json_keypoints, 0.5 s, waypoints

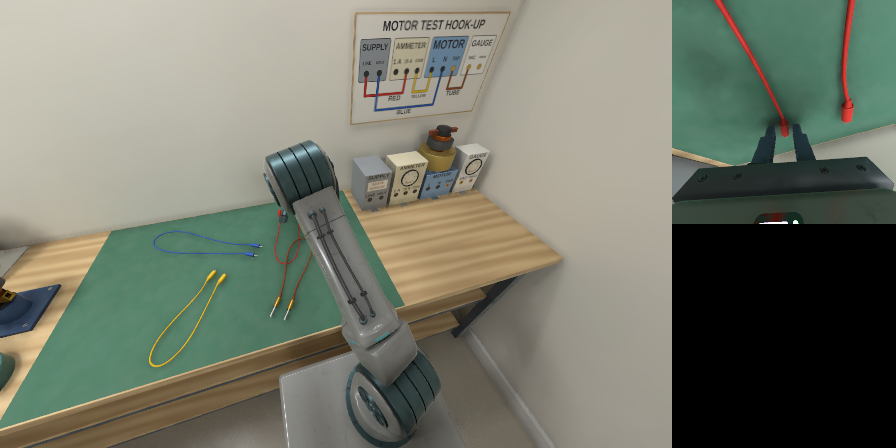R 710 66 21, 46 -22 -86, 43 90 0, 24. Base. Camera 3 126 610, 69 -21 -70, -29 -96 0
{"arm": {"points": [654.5, 92.0, 124.5, 699.9, 45.7, 21.2, 719.1, 85.3, 21.2]}, "base": [0.0, 0.0, 0.000]}

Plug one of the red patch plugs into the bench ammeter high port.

{"arm": {"points": [656.7, 92.5, 116.4, 707.0, 55.8, 13.4, 715.9, 73.8, 13.2]}}
